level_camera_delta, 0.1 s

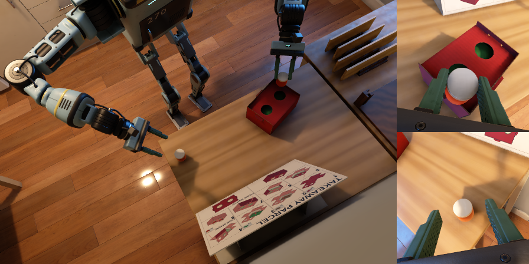R -236 910 342, 74 64 -20, -26 0 -97, 58. L 210 892 588, -13 64 -76, -99 -1 16, 38. Base. Camera 1038, -10 91 39, 99 11 0

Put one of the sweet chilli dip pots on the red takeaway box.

R500500500 L496508470500500500494 B500500500
